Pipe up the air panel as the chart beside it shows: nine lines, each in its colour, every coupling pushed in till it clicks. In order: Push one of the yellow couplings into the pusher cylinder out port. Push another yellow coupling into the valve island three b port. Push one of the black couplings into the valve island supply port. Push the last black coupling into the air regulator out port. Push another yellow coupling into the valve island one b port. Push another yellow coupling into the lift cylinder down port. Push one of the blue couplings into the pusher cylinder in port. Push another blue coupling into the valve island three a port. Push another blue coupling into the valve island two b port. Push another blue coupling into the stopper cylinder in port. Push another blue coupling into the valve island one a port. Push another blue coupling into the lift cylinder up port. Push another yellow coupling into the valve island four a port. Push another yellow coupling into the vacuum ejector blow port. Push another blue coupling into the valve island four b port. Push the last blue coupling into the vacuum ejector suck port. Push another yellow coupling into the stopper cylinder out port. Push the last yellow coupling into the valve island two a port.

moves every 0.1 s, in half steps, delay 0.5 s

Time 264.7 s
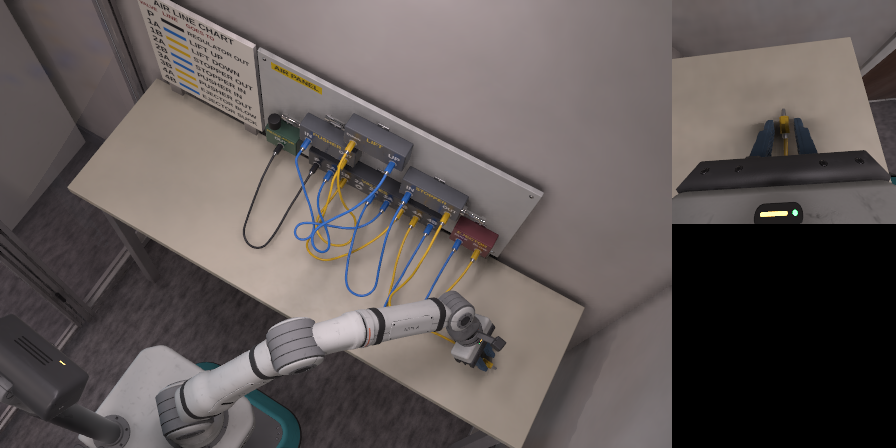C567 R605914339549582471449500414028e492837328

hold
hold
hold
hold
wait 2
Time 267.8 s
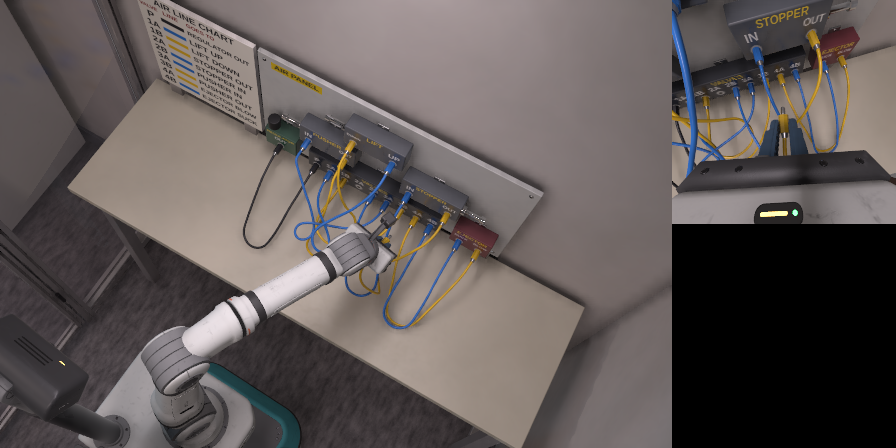C567 R536866396538582544577499436013e440813315

R470550569500490500500
R478536549500494500500
R490520524
R496510508
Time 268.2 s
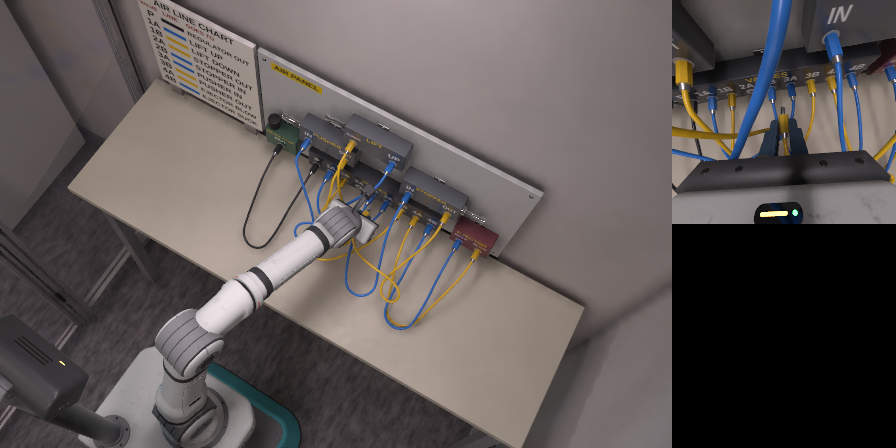C567 R527880418531582547584500445013e445815323

hold
hold
R500502500
hold
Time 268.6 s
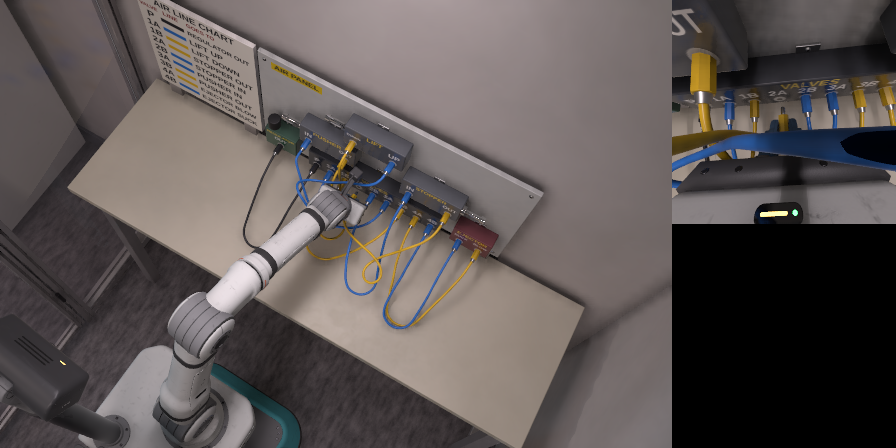C567 R521889431528582549587500451013e449817332

hold
hold
hold
hold
